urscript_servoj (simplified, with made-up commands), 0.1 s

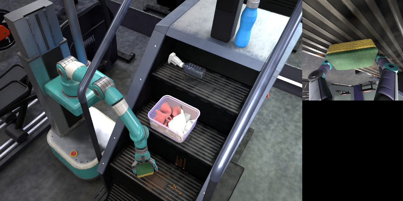R joints 3 73 58 -30 38 -47, 639 -71 19, 30 -20 -93, 64 77 4, 84, tips 0 -46 122, 10 47 123, -10 59 123. Torso joints 385. Camera 1078 -529 1252, -43 51 -74, 76 65 0
servoj([0.0482, 1.2793, 1.0083, -0.5273, 0.6574, -0.8126])
rq_move(52)
set_thumb([0.000, -0.046, 0.122])
set_index([0.010, 0.047, 0.123])
set_middle([-0.010, 0.059, 0.123])
set_torso([0.385])

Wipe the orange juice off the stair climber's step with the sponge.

servoj([0.0082, 1.3458, 0.8595, -0.5877, 0.8014, -0.7018])
rq_move(57)
set_thumb([0.000, -0.045, 0.122])
set_index([0.010, 0.044, 0.123])
